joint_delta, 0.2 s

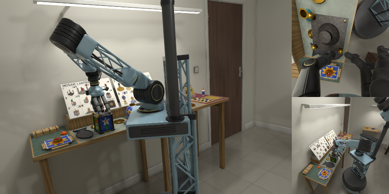R joints -46 53 -96 138 62 64 141, 431 -189 178, 4 -5 -100, -65 76 -6, 26, tips 0 -26 175, 30 113 166, 0 23 177, -30 112 167. Torso joints 521. Base. Camera 20 1084 502, 5 -98 -20, -100 -4 -9

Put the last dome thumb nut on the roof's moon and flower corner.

R496458463489445488400502t500499500i500511491m500502501r500512491 B500500500
